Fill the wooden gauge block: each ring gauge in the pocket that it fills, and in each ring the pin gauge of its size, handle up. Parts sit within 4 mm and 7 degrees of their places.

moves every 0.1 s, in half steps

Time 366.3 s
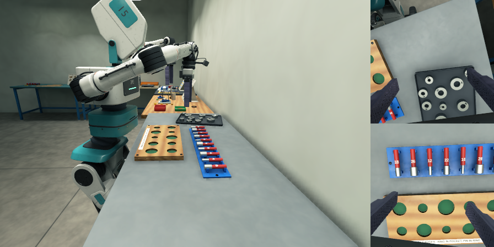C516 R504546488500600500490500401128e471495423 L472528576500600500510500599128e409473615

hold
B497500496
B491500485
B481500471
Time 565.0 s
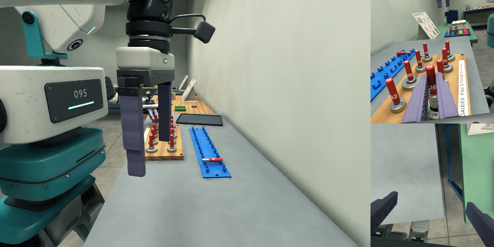C516 R487539327500600500482500402128e440491272 L461570491532521408406500467014e380541510

L498498501500500500500
L500500500
L500502500
L501506502
L500508503
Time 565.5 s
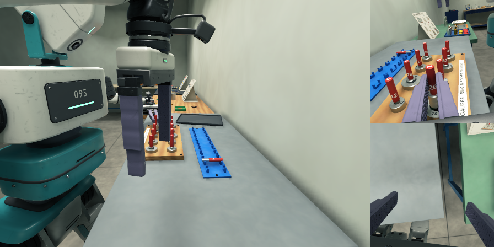C516 R487539327500600500482500402128e440491272 L461571492532521408406500467014e381541510

L500508500
L499508498
L500510500
L500510500
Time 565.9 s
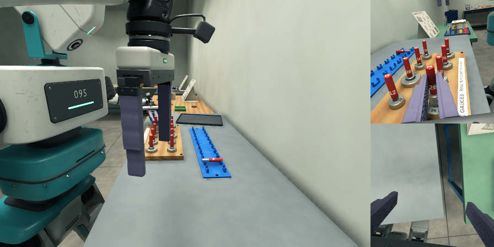C516 R487539327500600500482500402128e440491272 L461573492532521408406500467014e381542510

L500508500
L500508500
L500510500
L500510500
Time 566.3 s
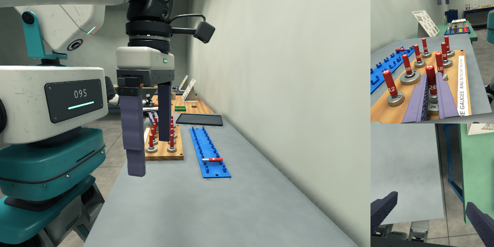C516 R487539327500600500482500402128e440491272 L461575492532521408406500467014e381542510

L500508500
L500508500
L500510500
hold
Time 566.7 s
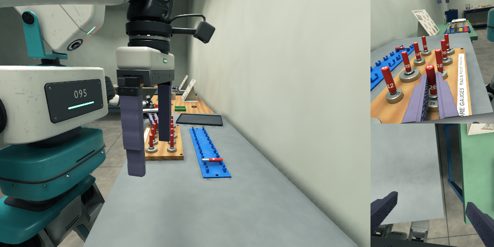C516 R487539327500600500482500402128e440491272 L461577492532521408406500467014e382543510

hold
L500502500500500500517
hold
hold
hold
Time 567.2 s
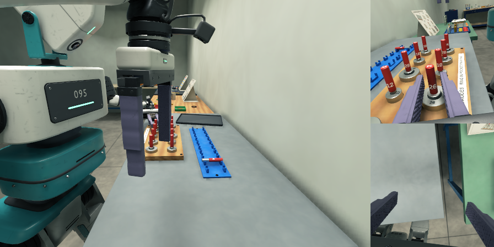C516 R487539327500600500482500402128e440491272 L461577492532521408406500467031e382543510

hold
hold
L500496500
L500478500
L502458499501500502500
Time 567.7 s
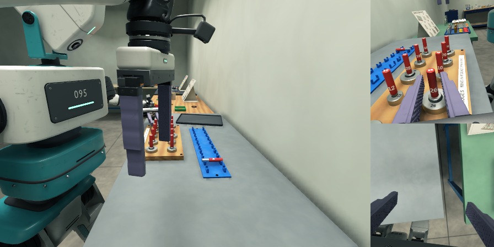C516 R487539327500600500482500402128e440491272 L461574492532521408406500467031e382542510

L502438499508498504500
L506428495513496508500
L519438479515492514500
L536458461515486521500
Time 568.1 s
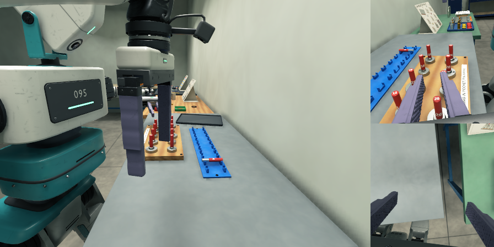C516 R487539327500600500482500402128e440491272 L464561488534533412407496462031e377534510

L546478451515482524500
L551492448513480525500e498472501
L551502448516480525500
L551506448516480525500
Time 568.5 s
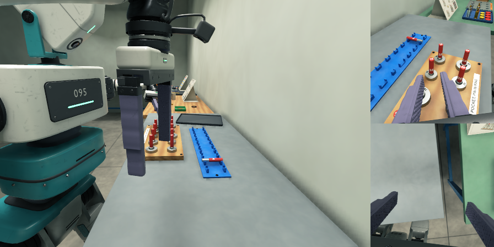C516 R487539327500600500482500402128e440491272 L475559477538551422416484449031e377526510

L552508445516480525500
L550508446516480525500
L551506448517480527500
L551506448517480527500
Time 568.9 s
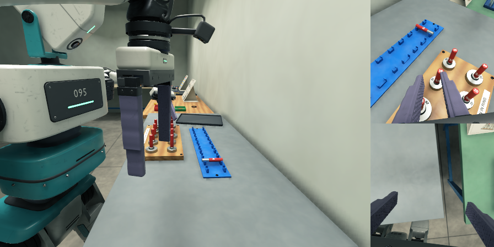C516 R487539327500600500482500402128e440491272 L486561465536568436429475434031e385516514

L548506448516480525500
L548506448516480525500
L548506448516480525500e610502519
L548506448517480527500
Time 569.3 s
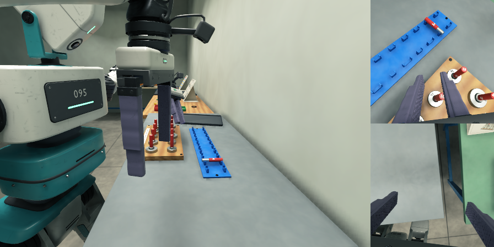C516 R487539327500600500482500402128e440491272 L497562454529582450444472422031e406511519

L547504449517480527500
L546504447516480525500
L547504449518480524500
L547502449518478524500
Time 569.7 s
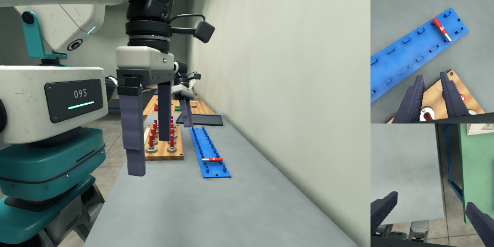C516 R487539327500600500482500402128e440491272 L507563442517592465462474411031e439525516

L547502446516478525500
L543504444517480527500
L543504444519482526500e613504408
L542506445519482526500e591478414
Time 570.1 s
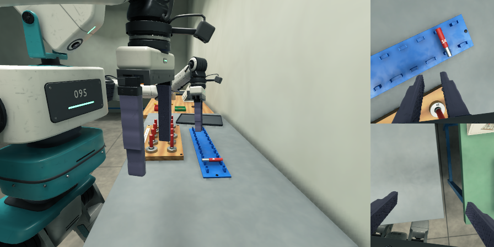C516 R487539327500600500482500402128e440491272 L517564430502598479481480404031e469532497

L543510447519482526500e576462415
L541516448516482525500e565456416
L540524449516480525500e555460413
Re501498502 L538534453518480524500e546466410
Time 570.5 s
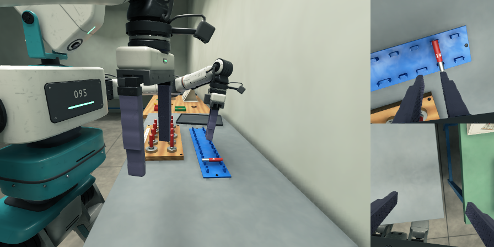C516 R487539327500600500482500402128e440491272 L524567421486598490496490401031e484524478

L531550458515484521500e535474415
L525562467513486518500e525488425
L516558481507490510500e513498456
L508546494502496503500e504506485
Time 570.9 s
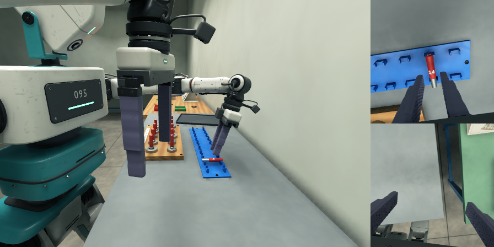C516 R487539327500600500482500402128e440491272 L530580413472596498508500400031e490520462

L503526500
L502510499
hold
hold
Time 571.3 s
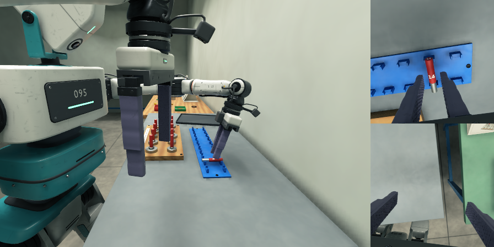C516 R487539327500600500482500402128e440491272 L530582413472596498507500400031e490521461

L500516500
L500534500
L500538500
L500530500
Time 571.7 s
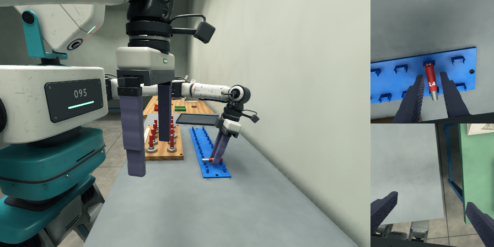C516 R487539327500600500482500402128e440491272 L530588413472596498508500400031e490524461

L500516500
hold
hold
L501500502500500500476
hold
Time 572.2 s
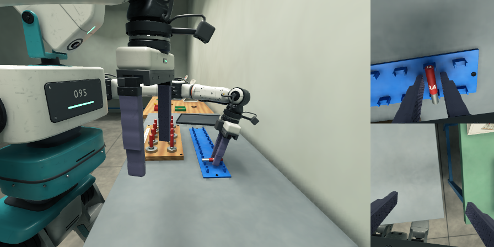C516 R487539327500600500482500402128e440491272 L530589413472596498508500400031e490525461

L500500500
hold
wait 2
L500496500
L500478500
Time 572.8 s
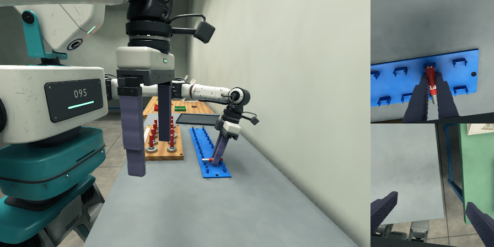C516 R487539327500600500482500402128e440491272 L530589413472596498507500400014e490525461

L500454500499500498500
L497428507497504492500
L492410516492508486500
L481410529488512479500
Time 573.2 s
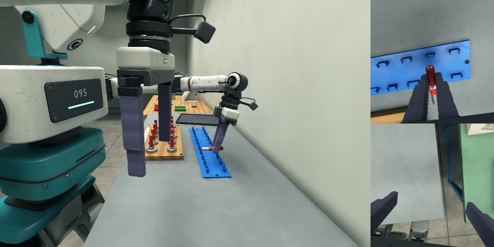C516 R487539327500600500482500402128e440491272 L530575415479598496504497400014e488518467

L473420542485516476500
L467434554484518475500
L460448561486518473500
L453462569486518473500
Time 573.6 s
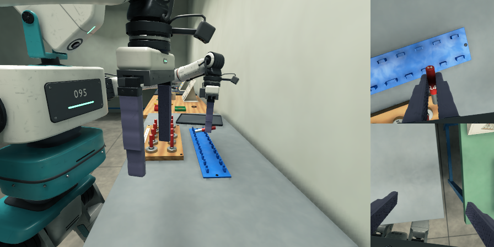C516 R487539327500600500482500402128e440491272 L523560426498599487490486401014e476515489

L451472572484518475500
L450482574484518475500
L450488574486518473500
L448492575484518472500
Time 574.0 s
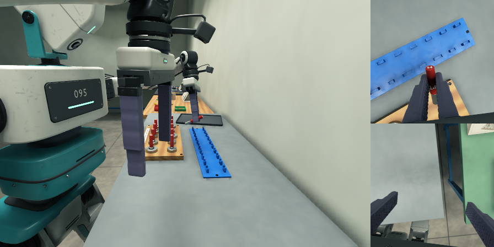C516 R487539327500600500482500402128e440491272 L512556442517595474473479406014e453519510

L448496575483518473500
L448498575486518473500
L448496575486518473500e342522524
Re501504502 L448494575486518473500e346530506
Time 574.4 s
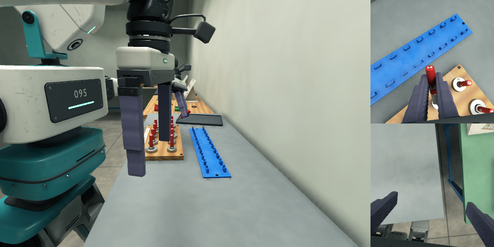C516 R487539327500600500482500402128e440491272 L502555456530587462458477412014e418523520

L446494576484518472500e353536488
L445494574484518472500e374536476
L445496574486518473500e396544469
L445496574486518473500e419548467
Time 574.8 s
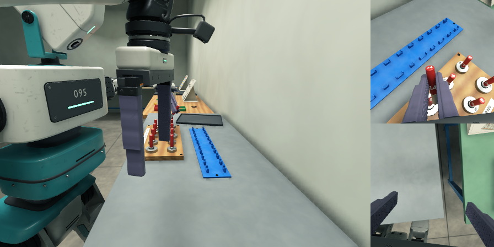C516 R487539327500600500482500402128e440491272 L489553474543572446440478423014e390532516

L445496574486518473500e439550467
L444494576487518472500e459550471
L444496576486518471500
L445502574487520472500
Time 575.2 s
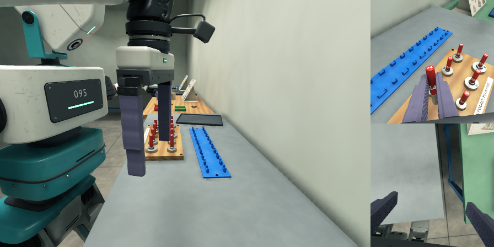C516 R487539327500600500482500402128e440491272 L476552491549554432427484434014e379543509

L444508573486520473500
L445522570486518473500e506518498
L448536565486518473500e506496505
L459554552489516478500e509476513
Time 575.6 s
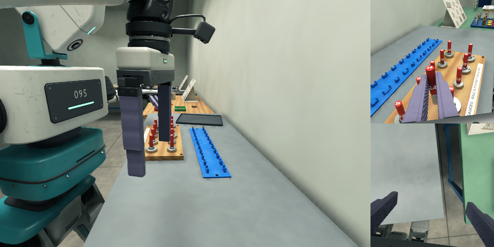C516 R487539327500600500482500402128e440491272 L464556506549534420416495446014e379546508

L469570540493512483500e513472515
L484564522e512476513
L494548509500502497500e506480508
L498526501
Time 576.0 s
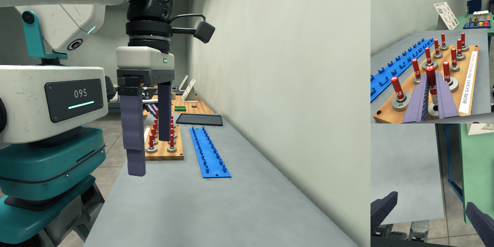C516 R487539327500600500482500402128e440491272 L460569512547527416413500451014e381542510

hold
hold
hold
L500500500
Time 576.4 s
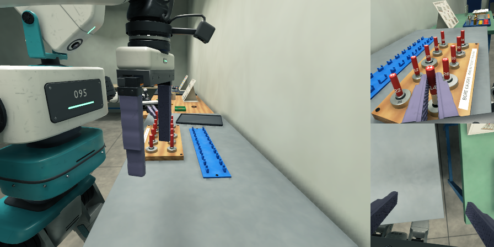C516 R487539327500600500482500402128e440491272 L460570512547527416413500451014e381541510

L501504502
L501508502
L502508499
L502508499
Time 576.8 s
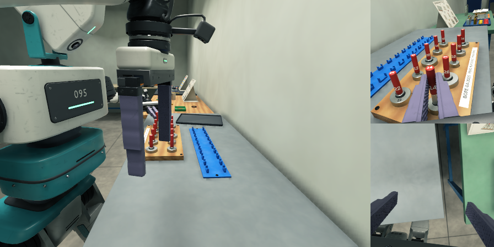C516 R487539327500600500482500402128e440491272 L460572512547527416413500451014e382542510

L500510500
L500510500
L500510500
L500510500
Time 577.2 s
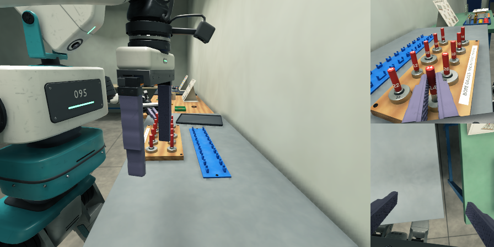C516 R487539327500600500482500402128e440491272 L460574512547527416413500451014e382543510

L500510500
L500508500
L500508500
L500510500
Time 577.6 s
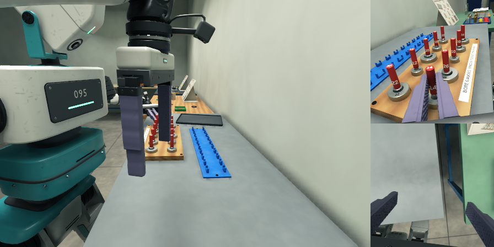C516 R487539327500600500482500402128e440491272 L460576512547527416413500451014e383543510

L500510500
L500508500
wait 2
L500502500500500500517
hold
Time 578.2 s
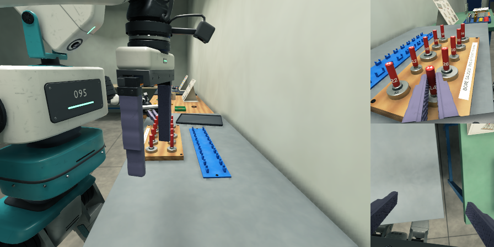C516 R487539327500600500482500402128e440491272 L460577512547527416413500451014e383544510

hold
hold
hold
hold
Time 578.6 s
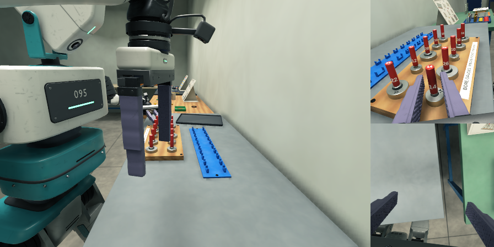C516 R487539327500600500482500402128e440491272 L460578512547527416413500451031e383544510

L500490500
L500472500501500502500
L500450500508500504500
L498430501515500507500
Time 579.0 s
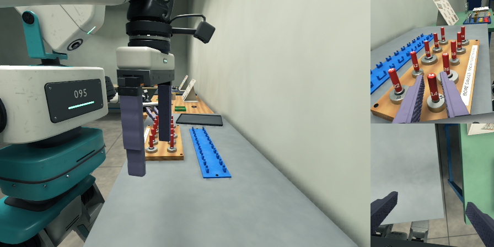C516 R487539327500600500482500402128e440491272 L460572512547530417413500451031e381541511

L495420506518500511500
L492418516519500513500
L488426524518500511540
L482438530516502508540
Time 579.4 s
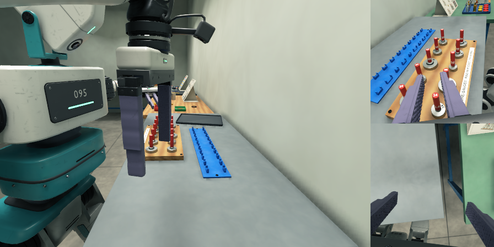C516 R487539327500600500482500402128e440491272 L458555515544546423413500451031e379529511

Re500500500 L478456541516500508540e510450507
L474472549516500508540e515434507
L474486546512500506540e517444507
L478496538505500504540e516468505
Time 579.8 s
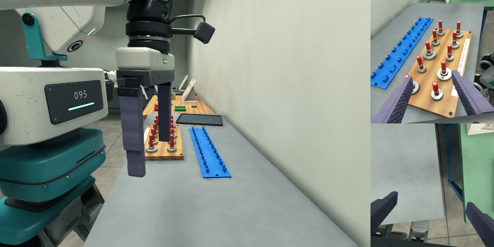C516 R487539327500600500482500402128e440492272 L453548525540557429413500451083e382517513

L486500525503500500540e510482503
L494502512503500500523
hold
hold
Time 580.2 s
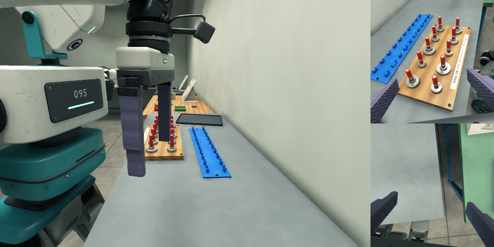C516 R487539327500600500482500402128e440491272 L451548528540559430413500451128e383514513

hold
hold
hold
hold
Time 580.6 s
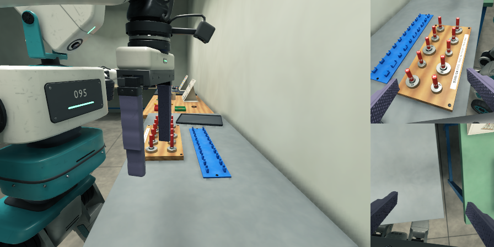C516 R487539327500600500482500402128e440491272 L451548528540559430413500451128e383514513

hold
hold
hold
hold
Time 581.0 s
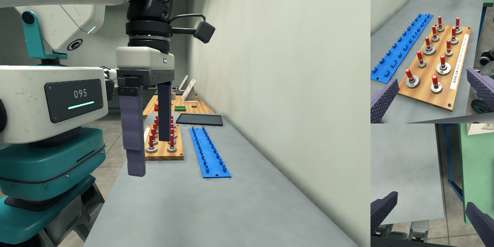C516 R487539327500600500482500402128e440491272 L451548528540559430413500451128e383514513

done
